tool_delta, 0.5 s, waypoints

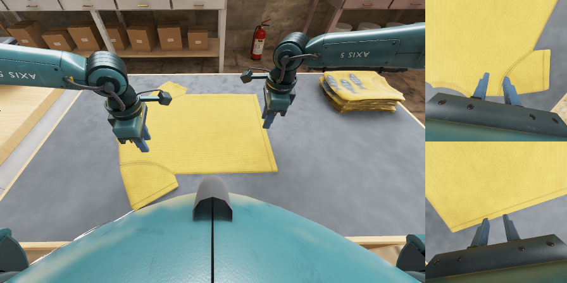R 166 379 381, -1 100 3, 10 -3 99, 30. L -186 376 292, 0 100 4, 10 4 -99, 30. Base. Head 0 52. Camera 1280, 0 79 62, 100 0 0

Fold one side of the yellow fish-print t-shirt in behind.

R498488505503499489500 L498521509495500511500 B500500500
